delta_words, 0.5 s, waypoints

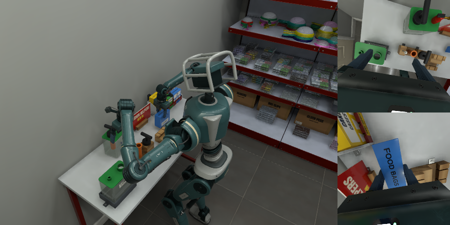R -24 1067 1391, 0 100 1, 81 0 -59, 49. L -222 848 932, -21 97 14, 55 0 84, 110. Base. Camera 1170, 2 60 80, 100 -3 0

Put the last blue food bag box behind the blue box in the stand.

R right 80 up 60 away 60 cw 36 close 4 L right 0 B500500500
